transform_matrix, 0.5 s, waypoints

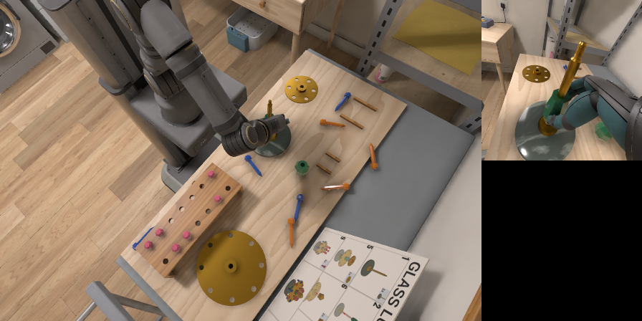R 342 91 110, -39 25 -89, 54 84 0, 29, tips 13 18 104, 20 60 105, 5 60 105. Base. Camera 573 -227 804, -30 24 -92, 77 64 -8
matrix: -0.745 0.543 -0.389 0.342 0.481 0.840 0.252 0.091 0.463 0.001 -0.886 0.110; gripper: 0.029; thumb: 0.013 0.018 0.104; index: 0.020 0.060 0.105; middle: 0.005 0.060 0.105
base: 0.000 0.000 0.000

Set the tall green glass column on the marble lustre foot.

matrix: -0.745 0.544 -0.386 0.342 0.483 0.839 0.251 0.090 0.460 0.000 -0.888 0.089; gripper: 0.014; thumb: 0.014 0.033 0.101; index: 0.019 0.052 0.103; middle: 0.005 0.052 0.103
